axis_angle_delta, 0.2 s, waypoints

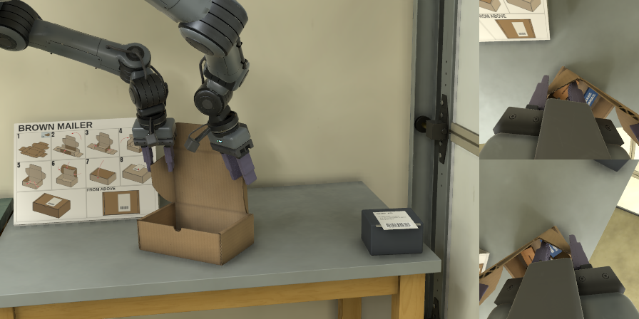R 559 -229 1003, 35 -8 -93, -24 -97 -1, 40. L 525 -1 1003, 31 18 -93, 51 -86 1, 40. Base. Camera -722 -1225 1471, 76 60 -26, 61 -79 -3

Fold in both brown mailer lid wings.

right position: -0.1 -0.6 1.2
left position: -0.4 0.6 1.1
base: 0.0 0.0 0.0
